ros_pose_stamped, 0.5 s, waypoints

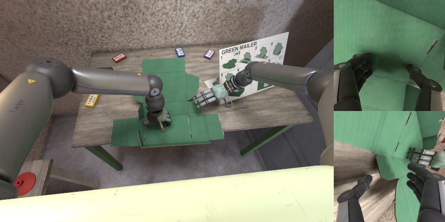R 574 -235 859, -6 77 -64, -42 56 72, 81, tips 0 -49 145, 23 49 147, 0 49 147, -23 49 147. L 490 4 821, 9 0 -100, -21 98 -2, 79, tips 0 49 145, 23 -47 145, 0 -48 146, -23 -48 146. Base. Head -6 58. Camera 123 -9 1540, 52 -5 -85, -10 -99 0
right_pose: {position: {x: 0.5739, y: -0.2346, z: 0.8588}, orientation: {x: -0.209, y: 0.880, z: 0.422, w: 0.064}}
right_gripper: {position: 0.0808}
right_thumb: {thumb_x: 0.0000, thumb_y: -0.0494, thumb_z: 0.1453}
right_index: {index_x: 0.0230, index_y: 0.0491, index_z: 0.1466}
right_middle: {middle_x: 0.0000, middle_y: 0.0491, middle_z: 0.1465}
right_ring: {ring_x: -0.0230, ring_y: 0.0491, ring_z: 0.1465}
left_pose: {position: {x: 0.4903, y: 0.0037, z: 0.8207}, orientation: {x: -0.107, y: 0.993, z: -0.003, w: 0.043}}
left_gripper: {position: 0.0795}
left_thumb: {thumb_x: 0.0000, thumb_y: 0.0494, thumb_z: 0.1449}
left_index: {index_x: 0.0230, index_y: -0.0472, index_z: 0.1453}
left_middle: {middle_x: 0.0000, middle_y: -0.0478, middle_z: 0.1465}
left_ring: {ring_x: -0.0230, ring_y: -0.0478, ring_z: 0.1465}
base: {forward: 0.0000, left: 0.0000, turn_left: 0.000}
head: {pan: -0.100, tilt: 1.018}

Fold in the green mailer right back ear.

right_pose: {position: {x: 0.5739, y: -0.2351, z: 0.8579}, orientation: {x: -0.208, y: 0.880, z: 0.421, w: 0.063}}
right_gripper: {position: 0.0833}
right_thumb: {thumb_x: 0.0000, thumb_y: -0.0512, thumb_z: 0.1452}
right_index: {index_x: 0.0230, index_y: 0.0500, index_z: 0.1465}
right_middle: {middle_x: 0.0000, middle_y: 0.0500, middle_z: 0.1464}
right_ring: {ring_x: -0.0230, ring_y: 0.0500, ring_z: 0.1464}
left_pose: {position: {x: 0.4903, y: 0.0064, z: 0.8066}, orientation: {x: -0.109, y: 0.993, z: 0.002, w: 0.044}}
left_gripper: {position: 0.0800}
left_thumb: {thumb_x: 0.0000, thumb_y: 0.0502, thumb_z: 0.1449}
left_index: {index_x: 0.0230, index_y: -0.0487, index_z: 0.1465}
left_middle: {middle_x: 0.0000, middle_y: -0.0479, middle_z: 0.1465}
left_ring: {ring_x: -0.0230, ring_y: -0.0479, ring_z: 0.1465}
base: {forward: 0.0001, left: 0.0003, turn_left: 0.000}
head: {pan: -0.103, tilt: 1.018}
